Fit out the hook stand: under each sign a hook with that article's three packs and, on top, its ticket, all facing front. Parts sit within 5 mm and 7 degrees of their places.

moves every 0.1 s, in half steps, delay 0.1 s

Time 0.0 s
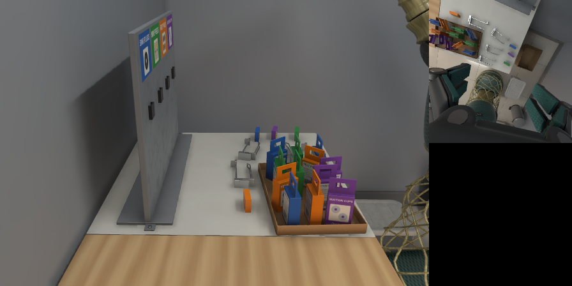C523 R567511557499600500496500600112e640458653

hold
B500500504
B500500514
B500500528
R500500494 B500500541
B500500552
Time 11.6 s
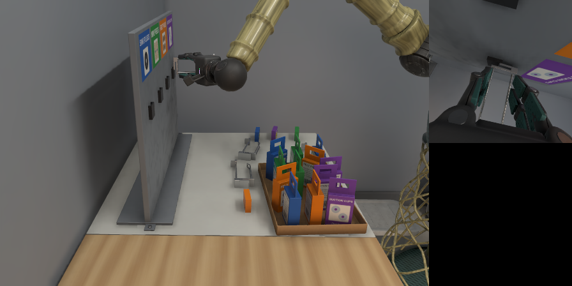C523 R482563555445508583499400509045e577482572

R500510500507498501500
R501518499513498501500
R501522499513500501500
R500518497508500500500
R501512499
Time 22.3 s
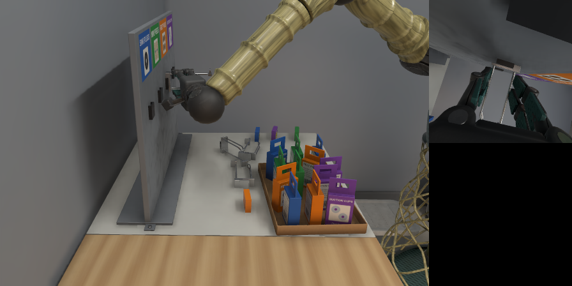C523 R479568524467500595500400500045e583504523

R500502500500500500500
hold
hold
R501502499499500499517
hold
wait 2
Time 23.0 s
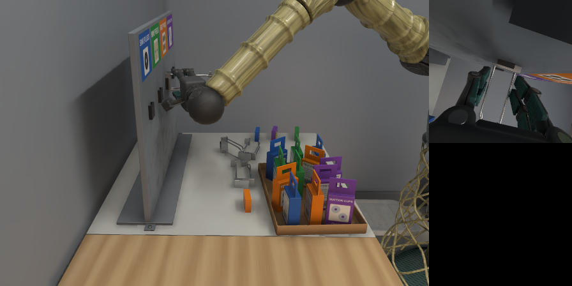C523 R479569524468501595500400501062e583504523

R501498501
hold
hold
hold
R508498480
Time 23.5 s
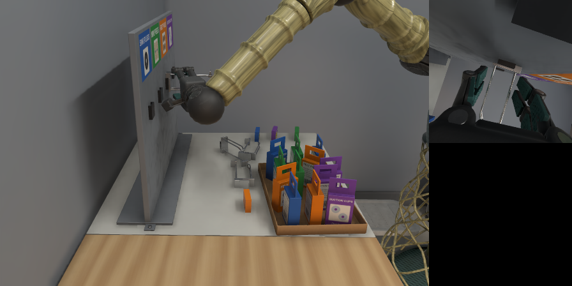C523 R479569524468501595500400501062e583504523

R517498455e518512468
R528500425e532520445
R539502408499498499500e533520446
R549510426487496491500
R555520464475496480500
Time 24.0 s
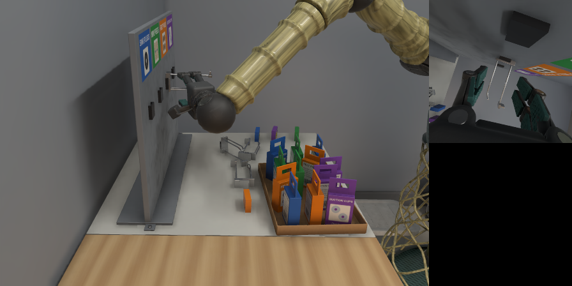C523 R487570505466506594497400505062e590506513

R563532509460494466500
R572546539447490454500e495384615
R576552553440484450500e487380656
R578556560438478449500e502386657
R576560562437470453500e528392638
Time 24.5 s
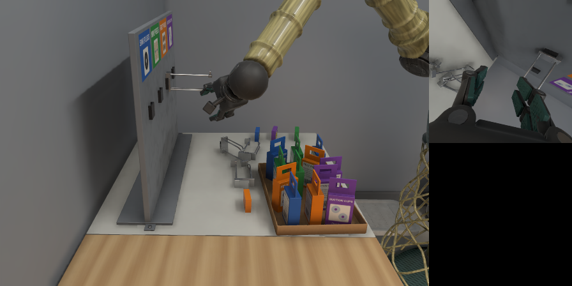C523 R506583514467559574457421544062e591478542

R575562563436466457500e541398636
R565558565435462464500e538418636
R555556564435460473500e529438643
R545550555438462481500e513462642
R536544547443464488500e498484647
